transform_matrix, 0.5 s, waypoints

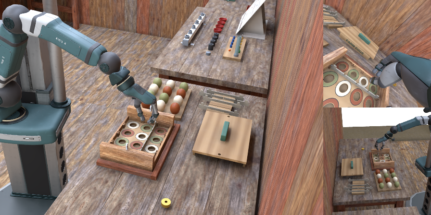R 206 575 135, 2 10 -99, 27 96 10, 13, tips 15 33 125, 21 61 125, 4 61 125. Base. Camera 1260 652 858, -84 -2 -54, -6 100 6
matrix: -0.961 0.275 0.024 0.206 0.276 0.956 0.100 0.575 0.005 0.103 -0.995 0.135; gripper: 0.013; thumb: 0.015 0.033 0.125; index: 0.021 0.061 0.125; middle: 0.004 0.061 0.125
base: 0.000 0.000 0.000

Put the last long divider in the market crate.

matrix: -0.961 0.275 0.025 0.206 0.277 0.956 0.098 0.575 0.003 0.101 -0.995 0.149; middle: 0.004 0.061 0.126
